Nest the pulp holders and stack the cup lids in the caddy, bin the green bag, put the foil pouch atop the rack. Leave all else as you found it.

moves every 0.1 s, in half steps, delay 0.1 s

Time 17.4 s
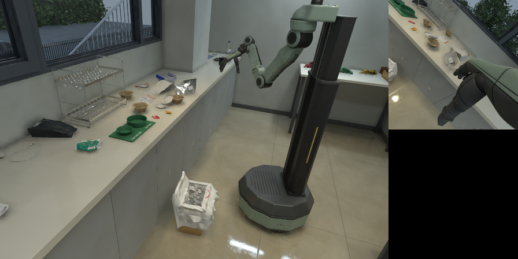C528 R577630748500600500401500511115t519487648i527625649m505626650r484626645e633633694

hold
Rm500498500
Ri497500500m500477498r500488501
Ri495500500m501448482r500451492
Ri493500499m502437455r502430465
Rm502455450r503442438
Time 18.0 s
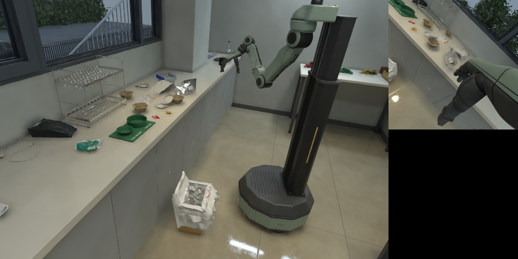C528 R577630748500600500401500511105t519487648i524625649m505597645r484605646e633633694

Rm502482466r503474446
hold
Rm500499492
Rr500500498
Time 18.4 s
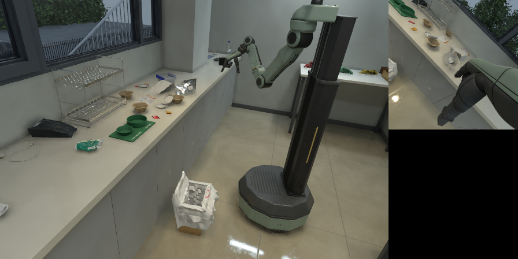C528 R577630748500600500401500511081t520487647i520621650m508553595r486548582e633633694

R488500483498504499500
R468500459496508500500
R451500438493512501500
R443502422491514500500
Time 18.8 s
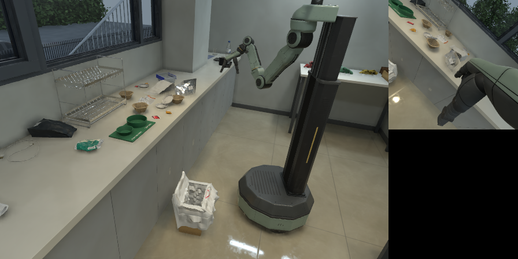C528 R574630744500600499401500514080t520487647i520621650m507552590r486548580e631634691

R442502415489516500500
R443500413488518501500
R443498413488518501500
R445500412488516501500
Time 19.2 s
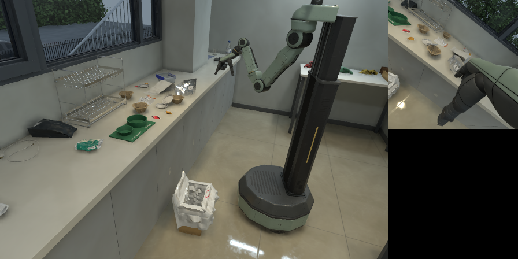C528 R561630725499600491404501526080t520487647i520621650m507552590r486548580e626638681

R445500412488516501500
R445498412488518501500
R448498411488518501500
R448496411488518501500
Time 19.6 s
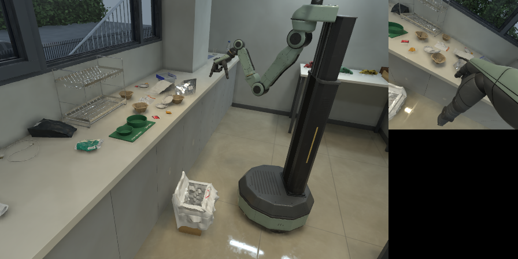C528 R548630705497598483408504539080t520487647i520621650m507552590r486548580e621640671

R448496411488518501500
R448496411488518501500
R446496410488516501500
R446496410488516501500
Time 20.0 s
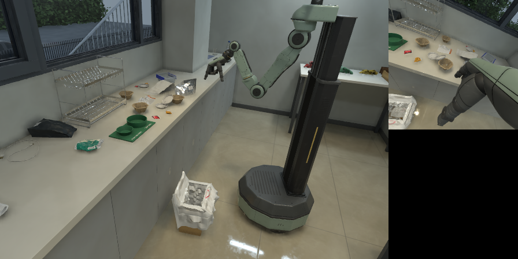C528 R537629684493597475415507552080t520487647i520621650m507552590r486548580e616640662

R448496411488518501500
R448494411490518502500
R449492409491516500500
R451494410489516500500
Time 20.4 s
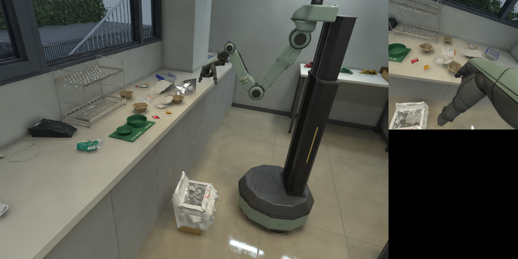C528 R525628663489594469422511562080t520487647i520621650m507552590r486548580e610639652

R451494410488516501500
R454492407490516502500
R457490406490516502500
R457490406490514502500
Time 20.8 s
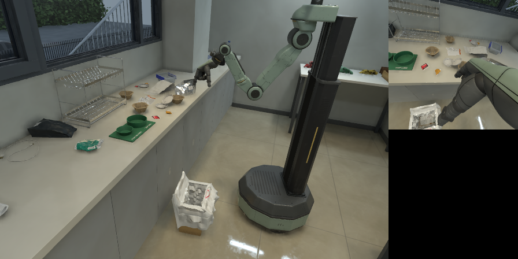C528 R514627642484592463431517570080t520487647i520621650m507552590r486548580e603636642

R459490405489514500500
R462490404489516500500
R468490406490514502500
R472490411492512503500
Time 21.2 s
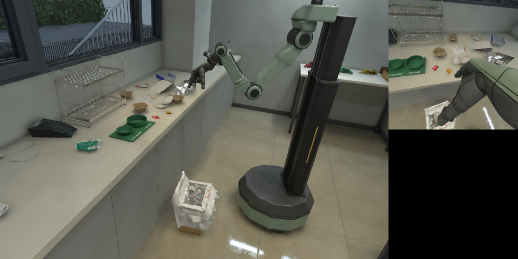C528 R505624620480589458440522577080t520487647i520621650m507552590r486548580e596631631

R480490427493510501500
R485492445496508500500
R491496467496506500500
R495498482
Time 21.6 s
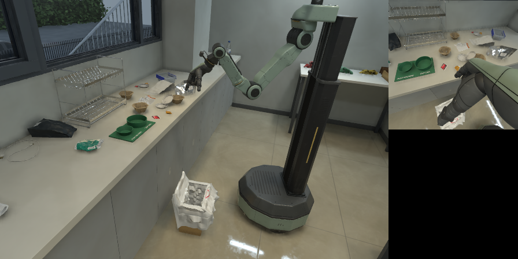C528 R500623604476586456446526580080t520487647i520621650m507552590r486548580e593627622

R499498493
hold
R500500500
hold
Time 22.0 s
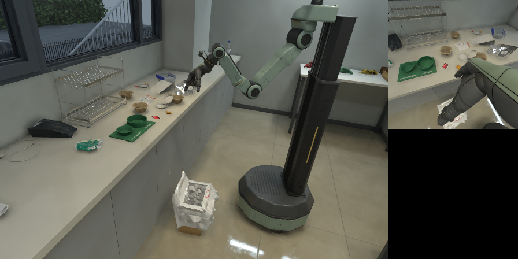C528 R499622601475586455447527581080t520487647i520621650m507552590r486548580e593626621

hold
R510506483504494500500
R522514455512486499500
R534520430517480497500
R542524411521474496500
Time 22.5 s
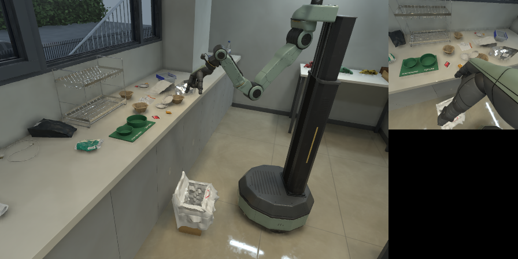C528 R503624595479588458442523578080t520487647i520621650m507552590r486548580e595627619

R545528404524470495500
R545528404522470495500
R546528407522472495500
R546528407521472496500
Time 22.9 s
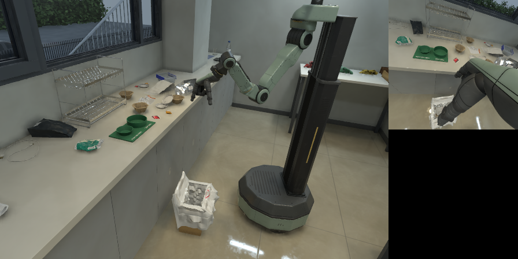C528 R514631574490595472426512566080t520487647i520621650m507552590r486548580e601629608

R545528404521470496500
R546528402522470495500
R548528403522470495500
R547530405521470496500
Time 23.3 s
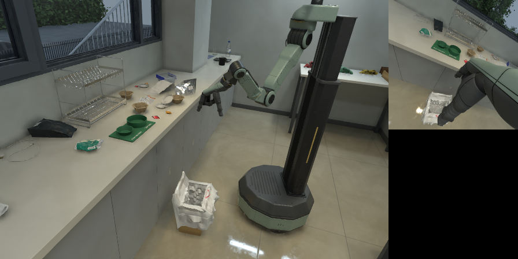C528 R525637553497599488413504549080t520487647i520621650m507552590r486548580e607628598

R547530405521472496500
R547528405521472496500
R547528405522470495500
R547530405522470495500
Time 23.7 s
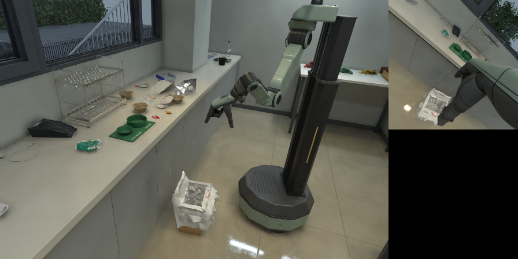C528 R536644533501600506404499529080t520487647i520621650m507552590r486548580e613625587

R546528409521472496500
R543526414519474497500
R537522429514478498500
R527516449510484498500
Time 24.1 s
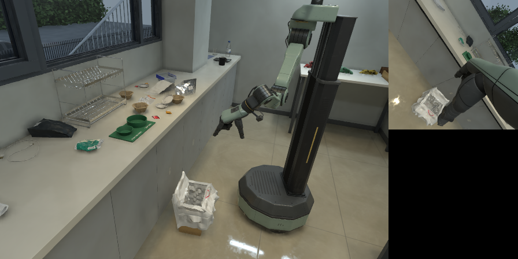C528 R546650514501597523400499508080t520487647i520621650m507552590r486548580e618618575

R517510468505490498500
R507504484503494499500
R502502495
R501500498
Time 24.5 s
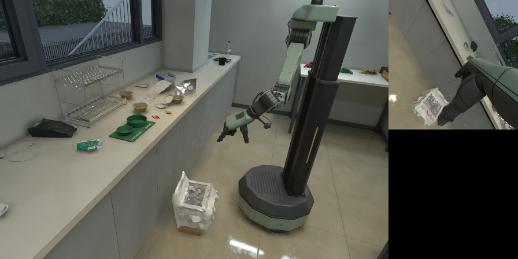C528 R549652508500596528400500501080t520487647i520621650m507552590r486548580e620614570

hold
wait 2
B500500496
B500500488
B501500479
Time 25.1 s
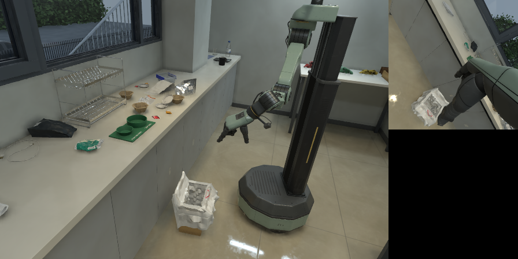C528 R549652508500596528400500501080t520487647i520621650m507552590r486548580e620614570

B501500472
R497500503 B502500466
B502500460
B502500454
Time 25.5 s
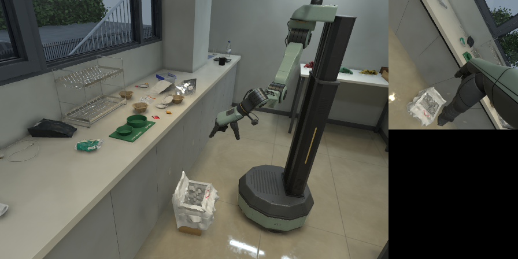C528 R538652519502596528400500510080t520487647i520621650m507552590r486548580e614614575

B502500449
B502500444
B502500440
R499500502 B502500438
